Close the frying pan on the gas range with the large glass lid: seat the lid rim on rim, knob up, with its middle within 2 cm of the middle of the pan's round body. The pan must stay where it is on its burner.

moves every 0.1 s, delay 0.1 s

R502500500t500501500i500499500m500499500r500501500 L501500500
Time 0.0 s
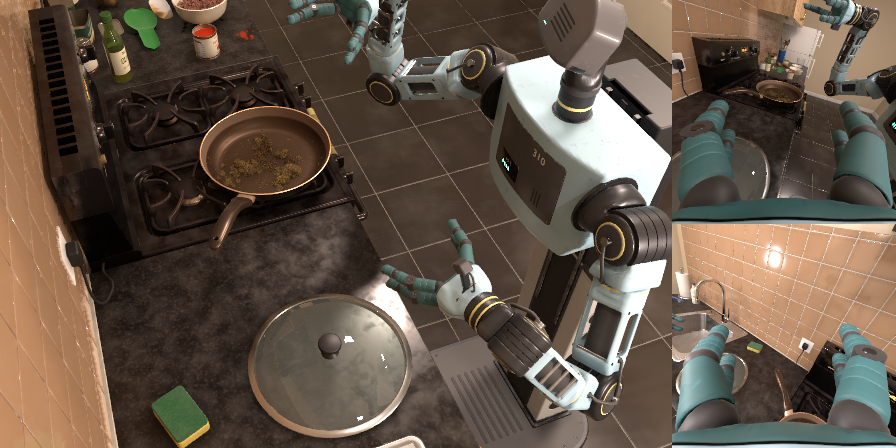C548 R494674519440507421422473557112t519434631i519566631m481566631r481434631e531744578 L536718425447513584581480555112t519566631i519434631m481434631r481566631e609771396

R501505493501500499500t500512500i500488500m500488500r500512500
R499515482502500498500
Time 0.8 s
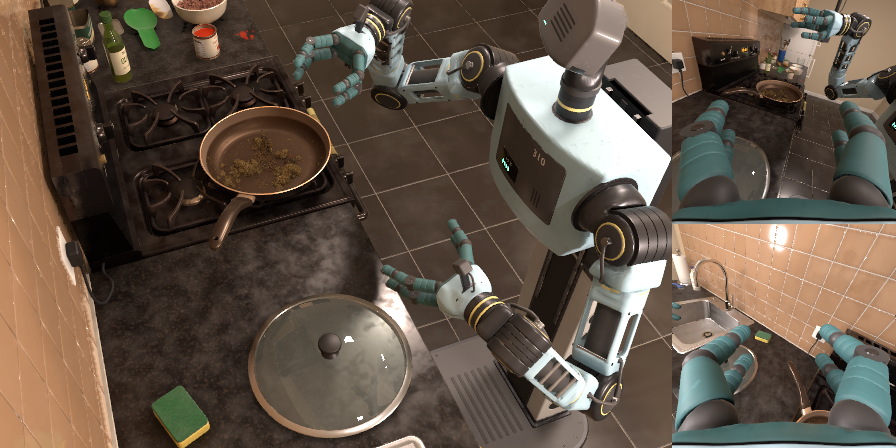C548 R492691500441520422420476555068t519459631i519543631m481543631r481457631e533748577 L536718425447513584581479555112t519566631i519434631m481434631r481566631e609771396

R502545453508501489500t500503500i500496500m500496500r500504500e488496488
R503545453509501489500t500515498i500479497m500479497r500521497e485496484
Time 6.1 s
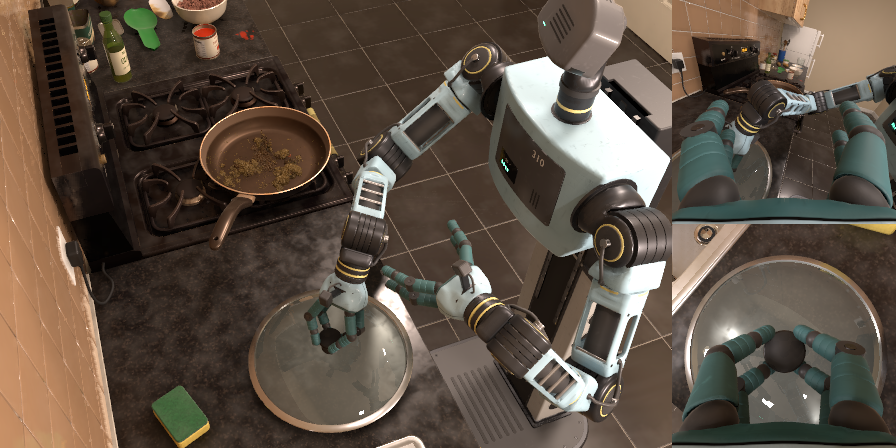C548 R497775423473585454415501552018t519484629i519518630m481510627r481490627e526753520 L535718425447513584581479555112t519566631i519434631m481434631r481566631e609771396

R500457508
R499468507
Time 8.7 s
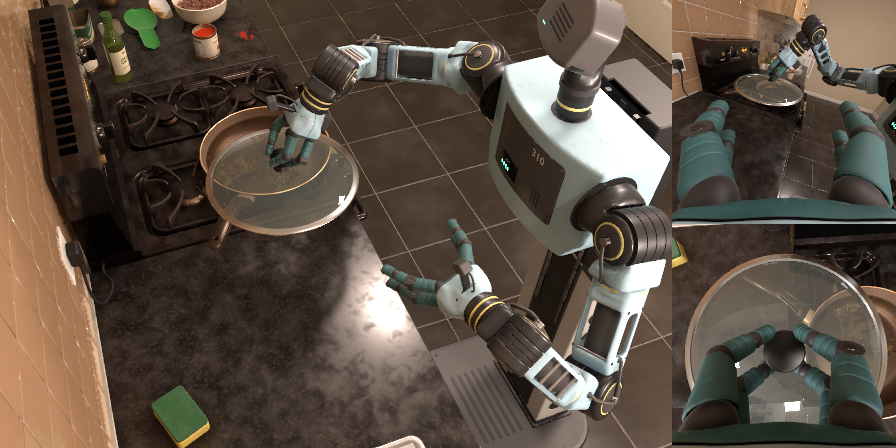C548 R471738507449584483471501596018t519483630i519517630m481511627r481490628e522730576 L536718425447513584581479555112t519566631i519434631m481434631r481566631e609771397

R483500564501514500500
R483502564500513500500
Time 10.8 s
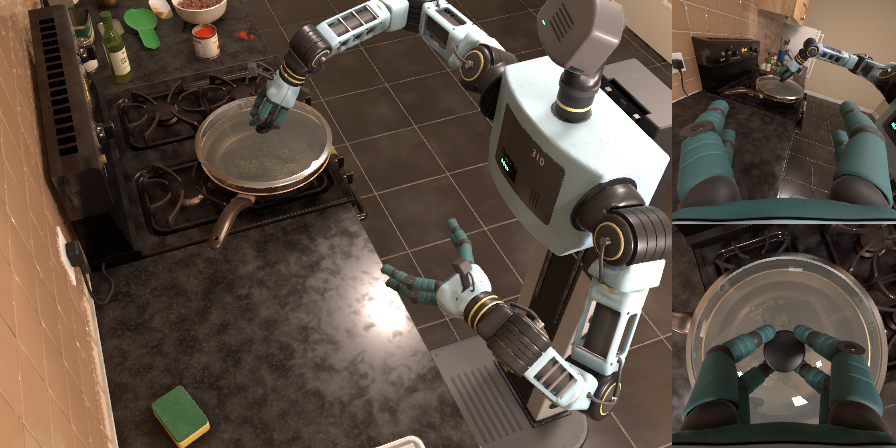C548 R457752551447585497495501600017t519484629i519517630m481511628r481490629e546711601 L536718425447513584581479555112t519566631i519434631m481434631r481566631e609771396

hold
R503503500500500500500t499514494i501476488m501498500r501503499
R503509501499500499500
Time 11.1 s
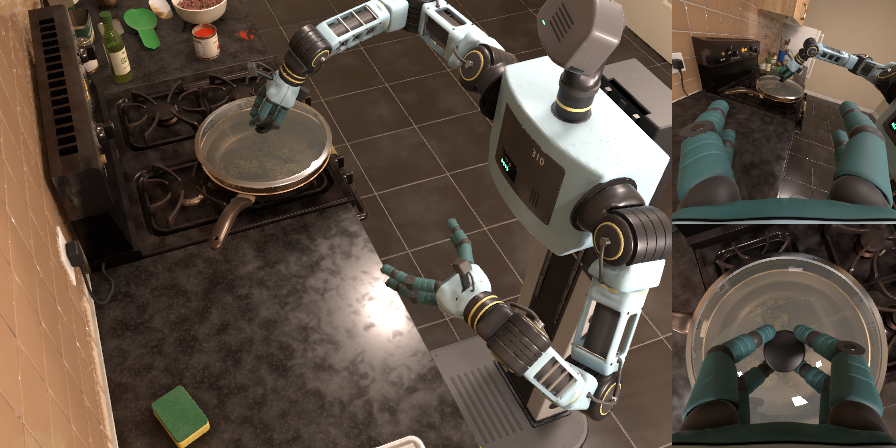C548 R457752551447585497495501600017t519484629i519517630m481511628r481490629e546711601 L535718425447513584581479555112t519566631i519434631m481434631r481566631e609771396

R504513501
R503512500i501476487m501498499r501503499
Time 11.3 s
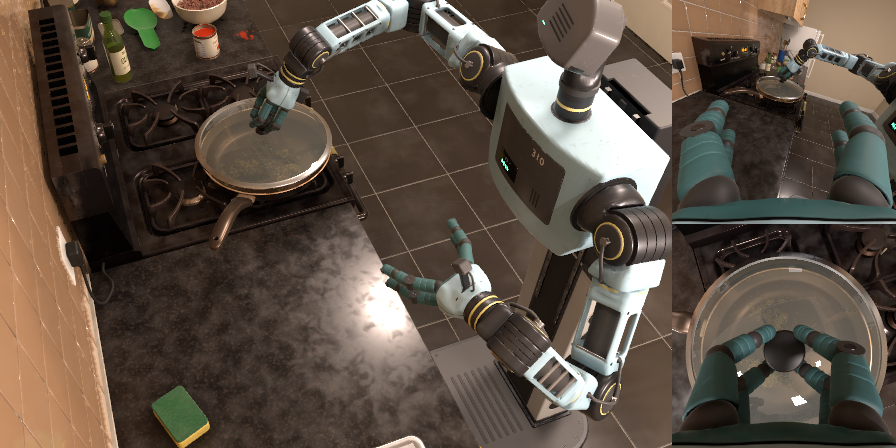C548 R457754551448585497495501600017t519484629i519517630m481511628r481490629e546711601 L536718425447513584581479555112t519566631i519434631m481434631r481566631e609771396

R503509499500500499500i501476487m501498499r501503499
R503506499i501476488m501498500r501503500
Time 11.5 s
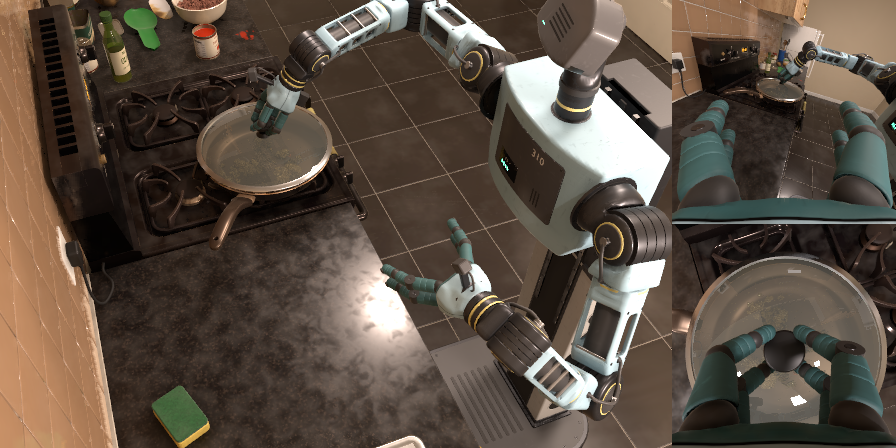C548 R457757551448585496495502600017t519484629i519517630m481511628r481490629e546711601 L536718425447513584581479555112t519566631i519434631m481434631r481566631e609771396

Ri501476488m501498500r501503499
Ri501476488m501498500r501503499
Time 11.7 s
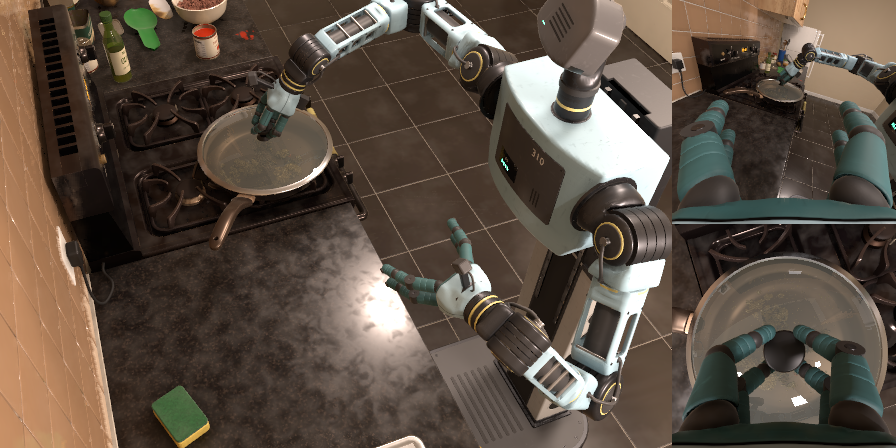C548 R458759551449586496495502600017t519484629i519517630m481511628r481490629e546711601 L536718425447513584581479555112t519566631i519434631m481434631r481566631e609771396

Rt499513495i501476488m501498500r501503499
Ri501476488m501498500r501503499
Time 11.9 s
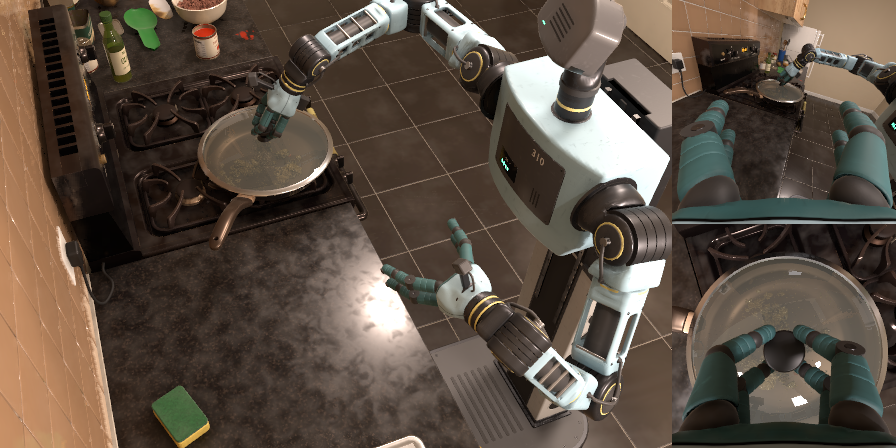C548 R458759551449586496495501600017t519484630i519517630m481511628r481489629e546711601 L536718425447513584581479555112t519566631i519434631m481434631r481566631e609771396

Ri501476488m501498500r501503499
R502500500t499510496i501482492m501499500r501502499
Rt500504499i500494498r500501500
Rt500499500i500501500m500501500r500499500
Rt500497500i500503500m500504500r500497500
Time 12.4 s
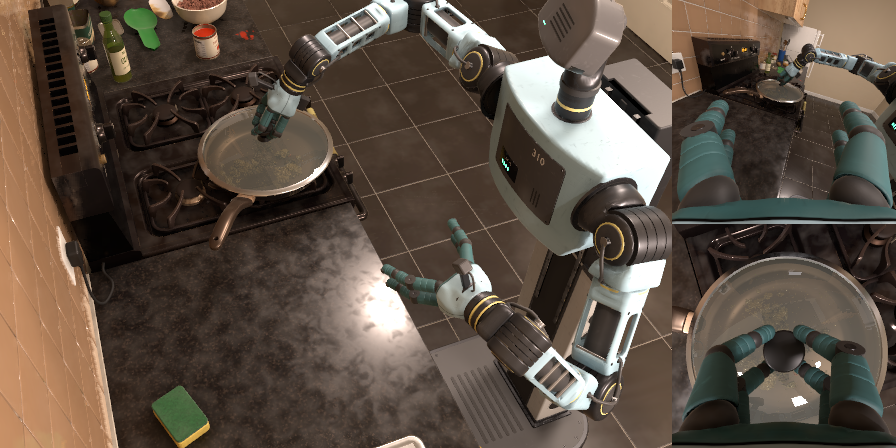C548 R458759551449586496495501600018t519483630i519518630m481511628r481489629e546711601 L536718425447513584581480555112t519566631i519434631m481434631r481566631e609771396

Rt500495500i500504500m500506501r500494501
R501499499t499485501i500514500m500520502r500479502
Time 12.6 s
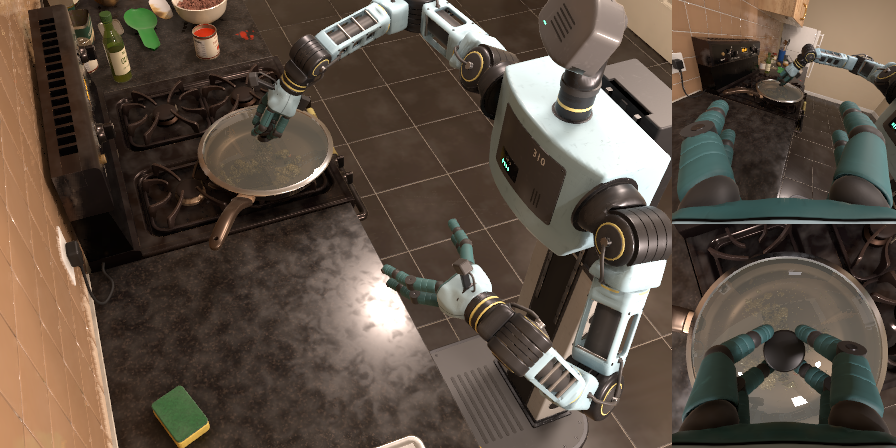C548 R458759551449586496495502600022t519481630i519520631m481511628r481489629e546711601 L536718425447513584581480555112t519566631i519434631m481434631r481566631e609771396

Rt499483501i500516500m500524503r500475502
Rt499491501i500510500m500521502r500481501
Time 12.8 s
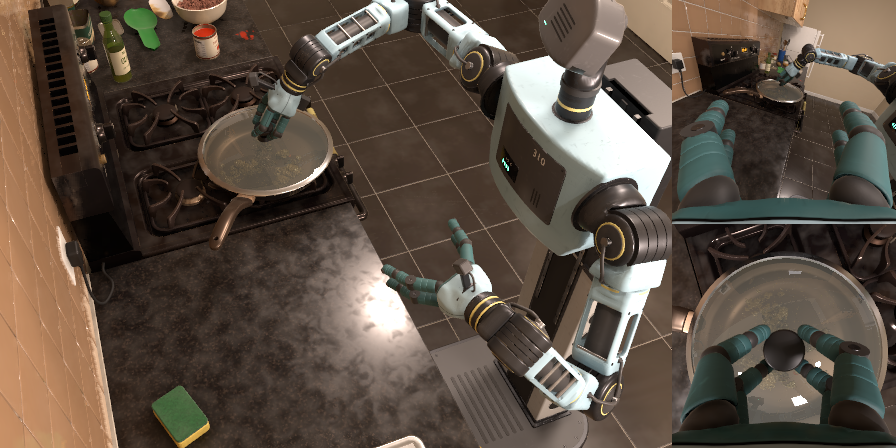C548 R458759551449586496495502600032t519476630i519524631m481516629r481483629e546711601 L536718425447513584581480555112t519566631i519434631m481434631r481566631e609771396

R501499500t500499500i500503500m500508501r500493500
Ri500499500r500500501
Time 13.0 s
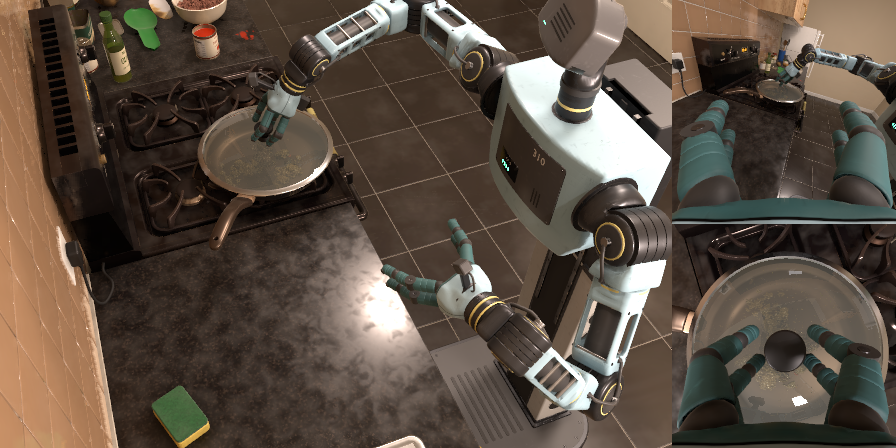C548 R458759551449586496495502600051t518466631i519533631m481532631r481468631e546712601 L536718425447513584581479555112t519566631i519434631m481434631r481566631e609771396

R502498500t500494500i500506500m500506500r500494500
R506492500t500482500i500517500m500516500r500483500
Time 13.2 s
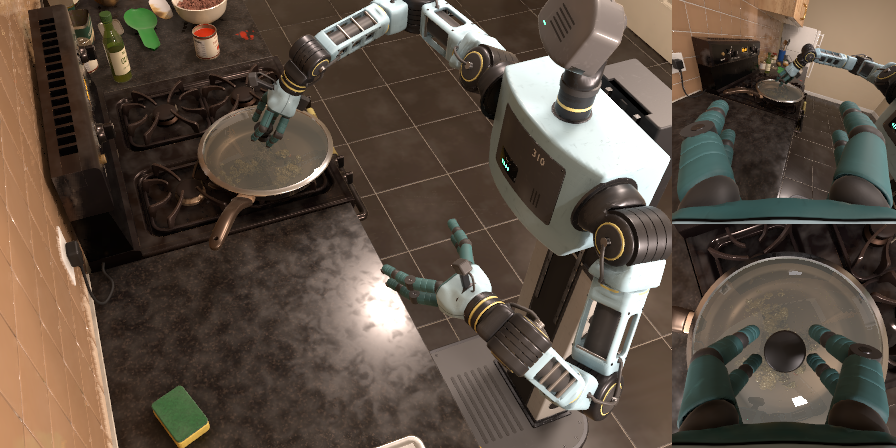C548 R458759551449586496495502600050t518467631i519533631m481534631r481466631e546712601 L536718425447513584581479555112t519566631i519434631m481434631r481566631e609771396

R510484501
R515475501500500501500i500512500m500511500
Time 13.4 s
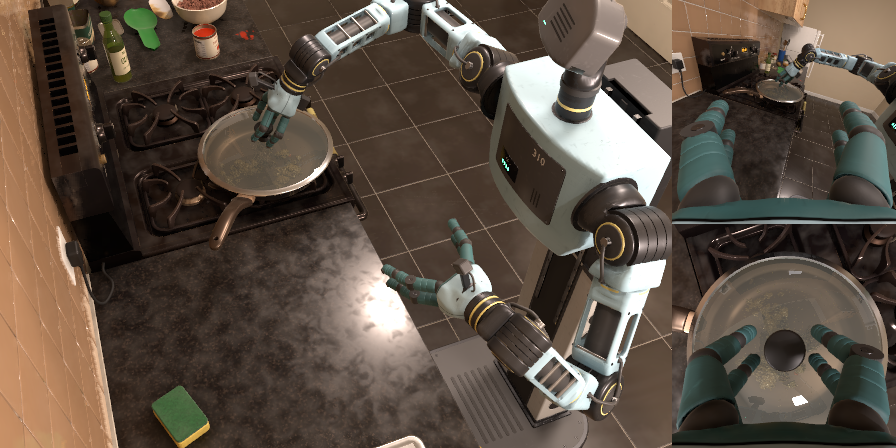C548 R458758551449586496495502600062t518460631i519539631m481540631r481461631e546711601 L536718425447513584581479555112t519566631i519434631m481434631r481566631e609771396

R519469501500500503500r500495500
R523462501500499505500
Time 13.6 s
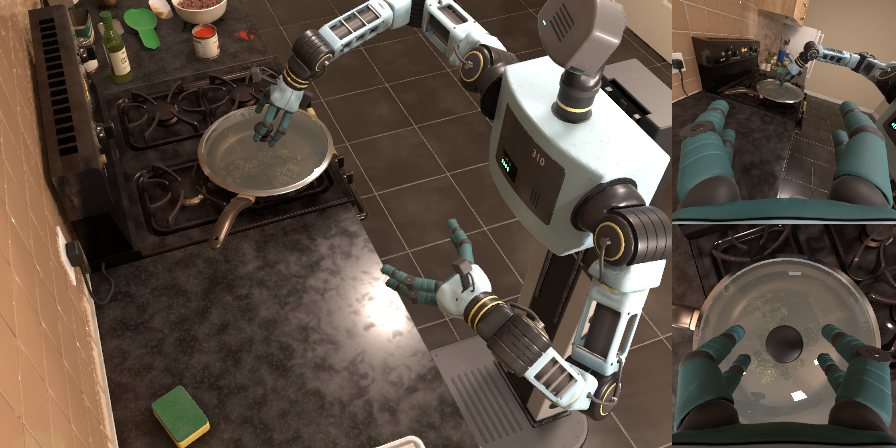C548 R460755552448586496495502600082t518451631i519548631m481548631r481451631e548707602 L536718425447513584581479555112t519566631i519434631m481434631r481566631e609771396

R526457501500499507500
R527455501501499508500
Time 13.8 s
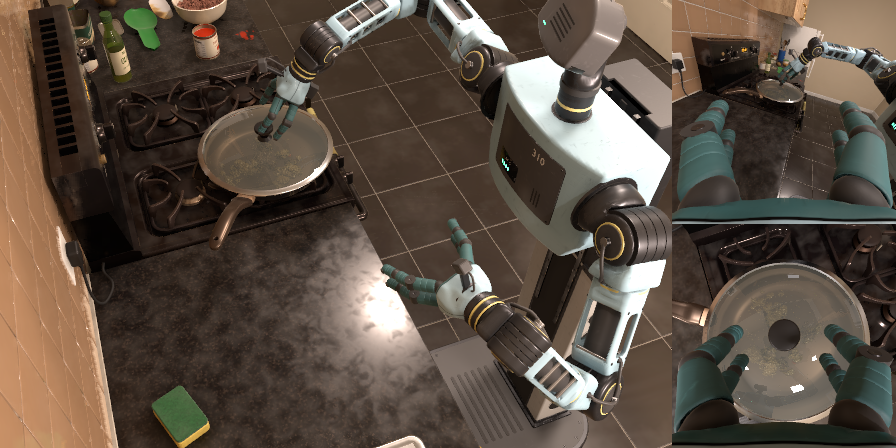C548 R464749552446584496495501600084t518450631i519550631m481550631r481450631e552700603 L536718425447513584581479555112t519566631i519434631m481434631r481566631e609771396

R527456501501499509500
R524460501500499508500
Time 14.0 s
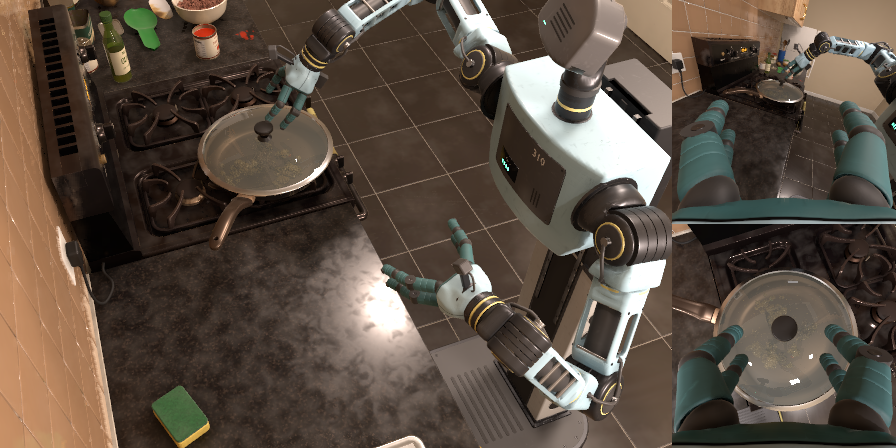C548 R468741552442581496494501600085t518450631i519550631m481550631r481449631e559693603 L536718425447513584581479555112t519566631i519434631m481434631r481566631e609771396

R520466502500499506500
R513477501500499503500
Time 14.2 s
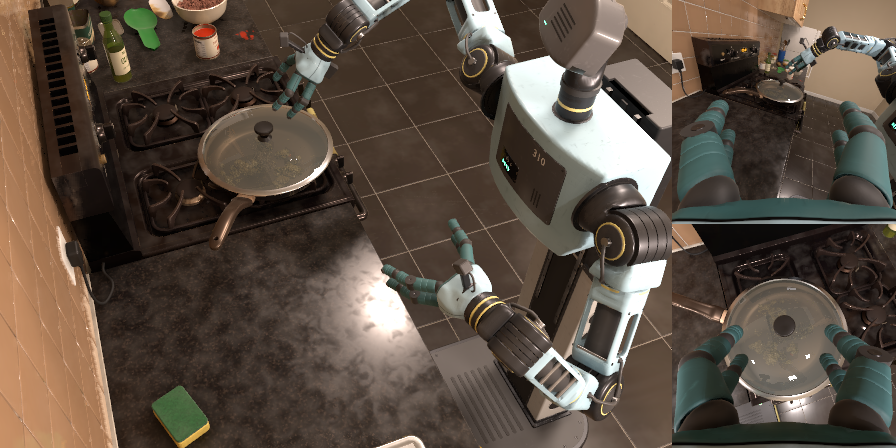C548 R472733552437578496494500600085t518450631i519550631m481550631r481449631e566688603 L536718425447513584581479555112t519566631i519434631m481434631r481566631e609771396

hold
hold
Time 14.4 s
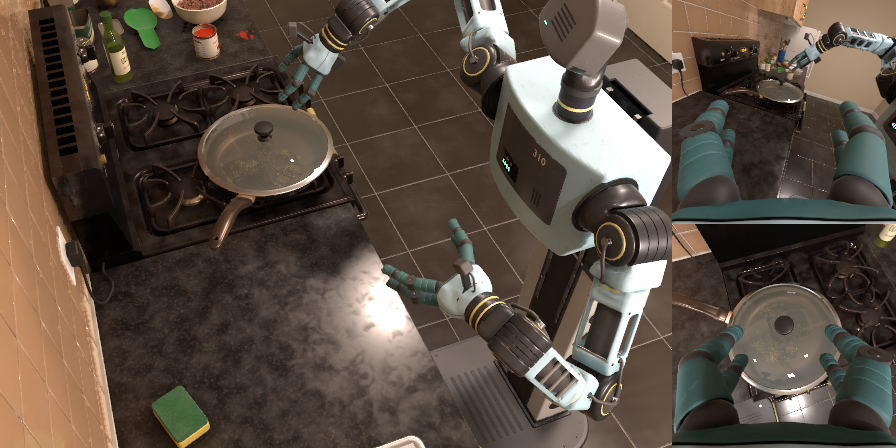C548 R475728553435576496493500600085t518450631i519550631m481550631r481449631e570686603 L536718425447513584581480555112t519566631i519434631m481434631r481566631e609771396

R501499500
hold
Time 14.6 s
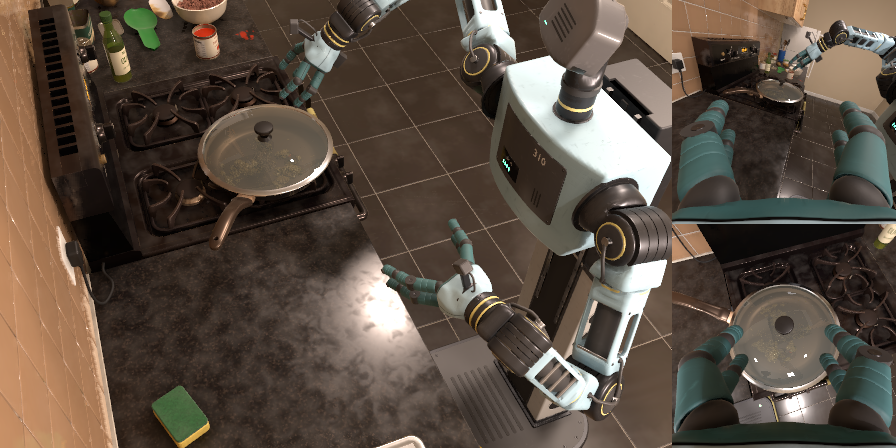C548 R475728552435576496493500600085t518450631i519550631m481550631r481449631e570686603 L536718425447513584581479555112t519566631i519434631m481434631r481566631e609771396

hold
hold
